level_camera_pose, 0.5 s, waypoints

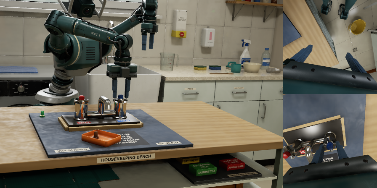R -62 333 1571, 0 100 0, 93 0 37, 38. L 42 181 2054, 0 100 0, 31 0 95, 110. Base. Camera 458, 1 20 98, 100 -6 0
R485583643500600500593500537038 L511545763500600500531500595110 B500500500

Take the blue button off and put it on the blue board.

R485583643500600500593500537000
